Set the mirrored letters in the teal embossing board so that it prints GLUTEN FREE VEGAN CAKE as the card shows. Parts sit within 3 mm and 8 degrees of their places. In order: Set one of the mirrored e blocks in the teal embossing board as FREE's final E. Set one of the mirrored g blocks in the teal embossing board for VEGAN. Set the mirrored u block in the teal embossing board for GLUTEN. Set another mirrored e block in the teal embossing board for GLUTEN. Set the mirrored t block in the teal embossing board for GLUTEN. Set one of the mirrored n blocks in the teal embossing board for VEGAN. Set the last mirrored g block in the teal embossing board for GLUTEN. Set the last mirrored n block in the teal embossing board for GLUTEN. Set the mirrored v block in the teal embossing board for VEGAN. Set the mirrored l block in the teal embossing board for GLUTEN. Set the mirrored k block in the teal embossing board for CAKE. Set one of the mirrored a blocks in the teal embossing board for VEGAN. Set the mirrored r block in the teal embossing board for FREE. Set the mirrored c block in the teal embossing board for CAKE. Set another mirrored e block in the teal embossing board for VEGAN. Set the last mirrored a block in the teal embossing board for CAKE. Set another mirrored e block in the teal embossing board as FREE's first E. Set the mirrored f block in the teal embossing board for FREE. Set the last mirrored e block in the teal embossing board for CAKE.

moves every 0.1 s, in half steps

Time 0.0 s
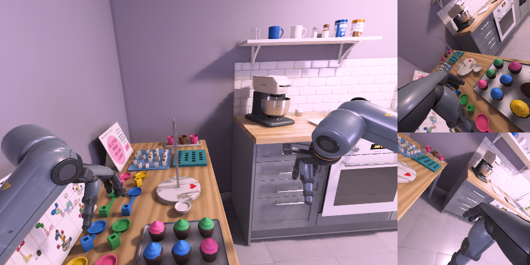C519 R570584374500600501524500597096t517487622i529606624m506607625r482607621e629557290 L441582353501600500475500403096t517513622i529394623m506393625r482393621e407594269

hold
R500498500 L500498500
R500492500e500492500 L500492500e500492500
R500484500e500484500 L500484500e500484500
R500476500e500476500 L501476498e500478500
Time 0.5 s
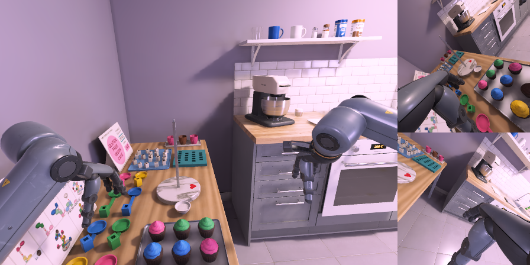C519 R570582374500600501524500597096t517487622i529606624m506607625r482607621e629555290 L441580353501600500475500403096t517513622i529394623m506393625r482393621e407592269

R501470498e500470500 L501470498e500470500
R501464498e500464500 L500464500e500464500
R500458500e500460500 L500458500e500458500
R500450500e497456501 L500450500e501454503
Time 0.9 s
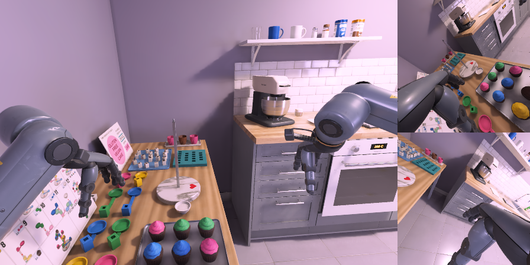C519 R570574374500600501524500597096t517487622i529606624m506607625r482607621e629548290 L441572353501600500475500403096t517513622i529394623m506393625r482393621e407584269

R500450500e497454501 L500450500e501452503
R500454500e500456500 L500454500e499454502
R500456500e500456500 L500454500e500456500
R500456500e500456500 L500456500e500458500
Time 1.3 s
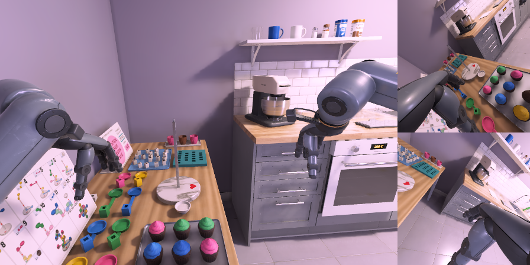C519 R570565374499600501524499597096t517487622i529606624m506607625r482607621e629538290 L441563353501600500475500403096t517513622i529394623m506393625r482393621e407574270

R501454498e500456500 L501454498e500456500
R501458498e500458500 L501458498e501458498
R500458500e500458500 L500458500e500458500
R500456500e500456500 L500456500e500458500
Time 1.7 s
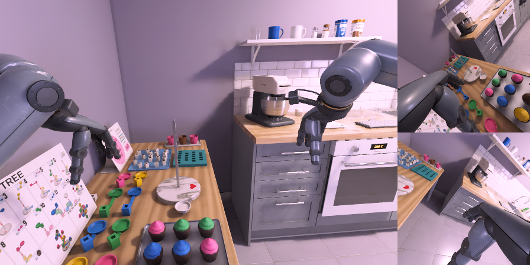C519 R570556374500600501524500597096t517487622i529606624m506607625r482607621e629529290 L441554353501600500475500403096t517513622i529394623m506393625r482393621e407565270

R500454500e500454500 L500454500e500454500
R500458500e500456500 L500458500e501456498
R500458500e500458500 L500456500e500456500
R500458500e500458500 L500458500e500458500
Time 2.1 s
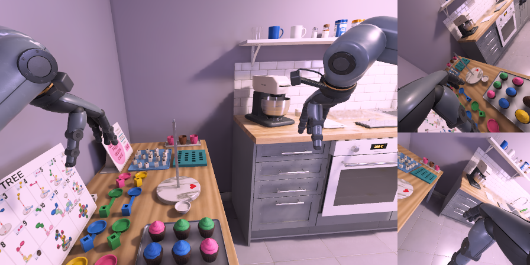C519 R570545374500600501524500597096t517487622i529606624m506607625r482607621e629519290 L441543353501600500475500403096t517513622i529394623m506393625r482393621e407556270

R500458500e500458500 L502460501e500460500
R501458498e500458500 L501458498e500458500
R501458498e500458500 L501456498e500458500
R500458500e500458500 L500458500e500458500
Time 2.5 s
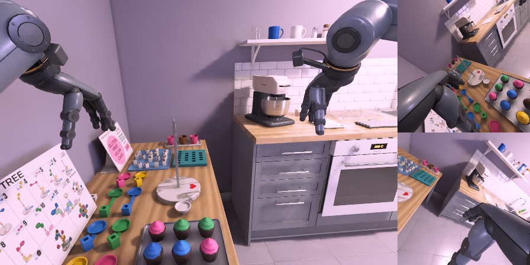C519 R570537374500600501524500597096t517487622i529606624m506607625r482607621e629510290 L441535353501600500475500403096t517513622i529394623m506393625r482393621e407547270

R500458500e500458500 L500458500e500458500
R500460500e500458500 L500460500e500460500
R500458500e500458500 L500458500e500458500
R500456500e500458500 L500456500e500456500
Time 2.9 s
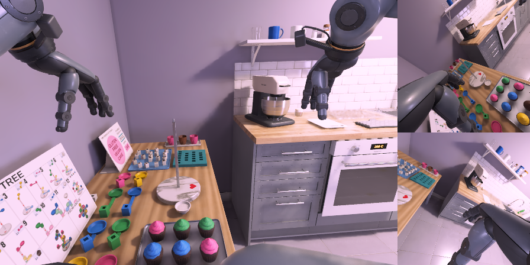C519 R570527374500600501524500597096t517487622i529606624m506607625r482607621e629501290 L441525353501600500475500403096t517513622i529394623m506393625r482393621e407538270

R501456498e500458500 L501456498e500456500
R501460498e500460500 L501460498e500460500
R500462500e500460500 L500462500e500462500
R500458500e500458500 L500460500e500460500
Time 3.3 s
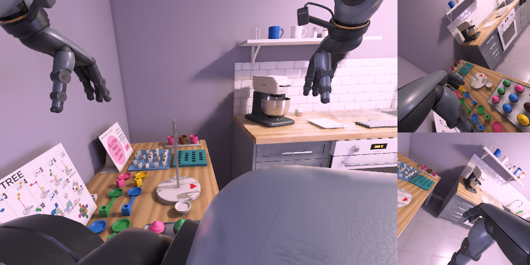C519 R570518374500600501524500597096t517487622i529606624m506607625r482607621e629492290 L441516353501600500475500403096t517513622i529394623m506393625r482393621e407529269

R500456500e500458500 L500456500e500458500
R500458500e500458500 L500458500e500458500
R500460500e500458500 L500458500e500458500
R500460500e500458500 L500460500e500460500
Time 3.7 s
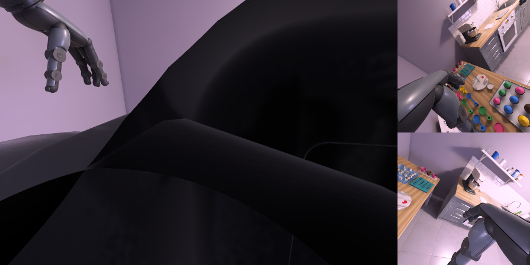C519 R570509374500600501524500597096t517487622i529606624m506607625r482607621e629483290 L441507353501600500475500403096t517513622i529394623m506393625r482393621e407520270

R500460500e500460500 L500460500e500460500
R500462500e502462501 L501462498e501460498
R501466498e503462499 L501466498e500462496
R501474498e503466499 L500474500e500470496
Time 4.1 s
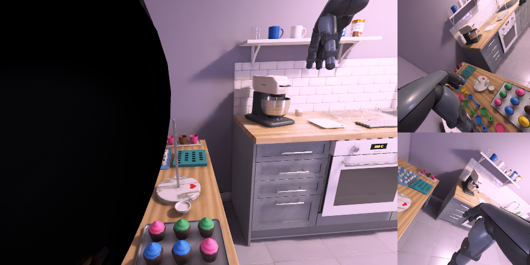C519 R570502374500600501524499597096t517487622i529606624m506607625r482607621e629475290 L441500353501600500475500403096t517513622i529394623m506393625r482393621e407511269

R500482500e502478501 L500482500e501480498
R500490500 L500488500
R500496500
hold
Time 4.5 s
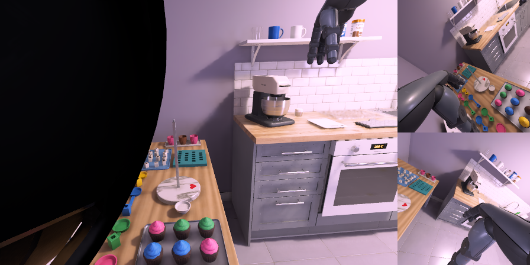C519 R570499374500600501524500597096t517487622i529606624m506607625r482607621e629472290 L441497353501600500475500403096t517513622i529394623m506393625r482393621e407509269

hold
hold
hold
B503500494
B509500483
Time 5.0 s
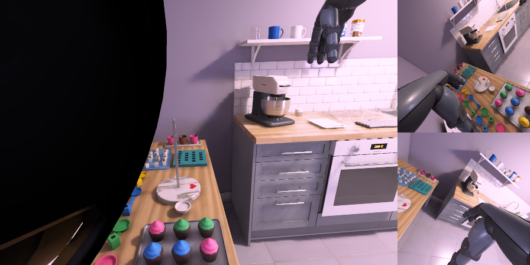C519 R570498374500600501524499597096t517487622i529606624m506607625r482607621e629472290 L441497353501600500475500403096t517513622i529394623m506393625r482393621e407509270

B516500469
R508504507 L507502509 B522499456
L511502511 B528499445
B533498437
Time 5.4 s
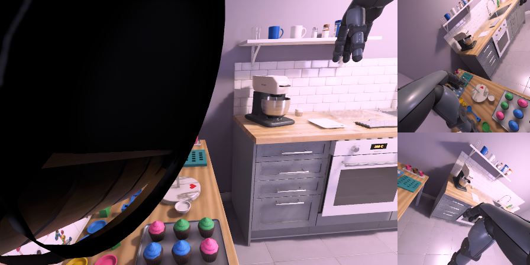C519 R586498376500600501534499594096t517487622i529606624m506607625r482607621e639472286 L455497368501600500466501406096t517513622i529394623m506393625r482393621e415509292

R508500501 B537498431
L504498500 B539497425
B540497423
B541497423
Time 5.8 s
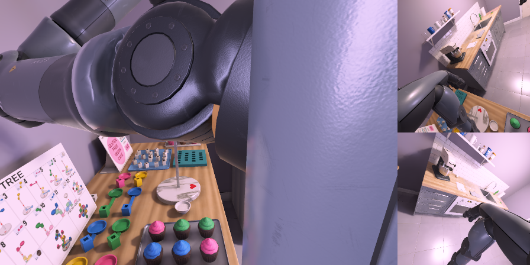C519 R626498375500600501555500583096t517487622i529606624m506607625r482607621e654472276 L498497399501600500444500417096t517513622i529394623m506393625r482393621e437508331

B540497426
B538497429
B534498436
B530498446
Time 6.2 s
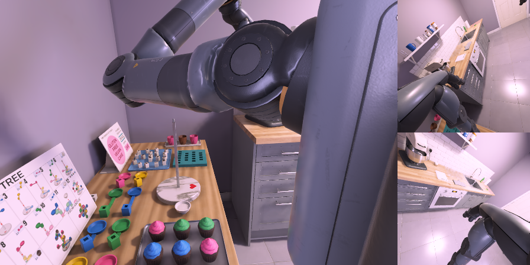C519 R662499367500600501572500570096t517487622i529606623m506607625r482607621e667472264 L541497417501600499428500431096t517513622i529394623m506393625r482393621e466508364

L493498495 B524498455
R493496497 B518499466
R492498499 L493498497 B511499480
L491498496 B505499493
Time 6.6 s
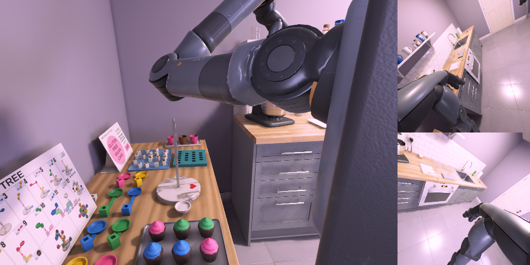C519 R677499359500600501578500562096t517487622i529606623m506607625r482607621e672472257 L563497422500600499421500438096t517513622i529394623m506393625r482393621e484508377

R491496501 B503499502
B506499509
L497500501 B511500515
B516500521
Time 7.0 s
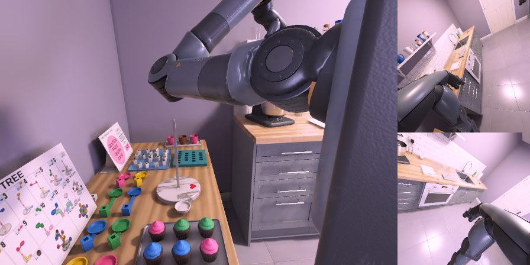C519 R676498363500600501578499563096t517487622i529606624m506607625r482607621e674472261 L561496423501600500422501437096t517513622i529394623m506393625r482393621e484509378

L506502507 B521500528
R504504506 B526500534
B530501541
B534501547
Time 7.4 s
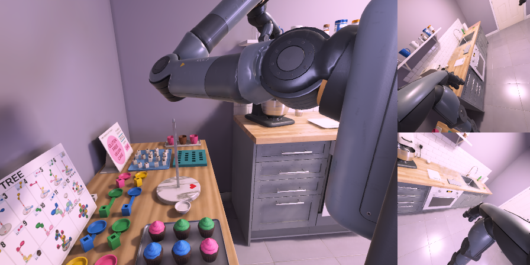C519 R678499377500600501573500568096t517487622i529606623m506607625r482607621e683472278 L558497430501600500427500432096t517513622i529394623m506393625r482393621e483509378

B538502552
R498500504 L499502502 B543502557
L501502503 B546503562
B550503566
